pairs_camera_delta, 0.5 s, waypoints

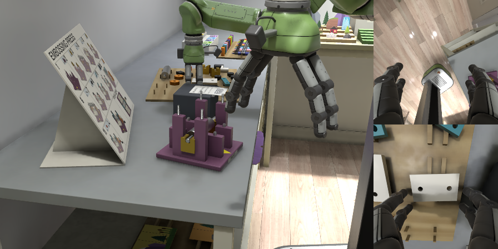R 23 -120 1406, 0 93 37, 2 37 -93, 110, tips 18 -64 146, 18 62 146, -18 58 147, -18 -59 147. L 136 -17 623, 0 93 36, -75 -24 62, 126, tips 18 74 147, 18 -74 147, -18 -74 147, -18 74 147. Base. Camera 1229, 0 -93 -36

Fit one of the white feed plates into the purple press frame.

R: position x=+2 y=+0 z=+1 rotation rx=+0.1 ry=+0.4 rz=-1.1 grip=-8 thumb thumb_x=+0 thumb_y=+5 thumb_z=+0 index index_x=+0 index_y=-2 index_z=+0 middle middle_x=+0 middle_y=+0 middle_z=+0 ring ring_x=+0 ring_y=-1 ring_z=+0 | L: position x=+0 y=+0 z=+0 | base forward=+0 left=+0 turn_left=+0.0
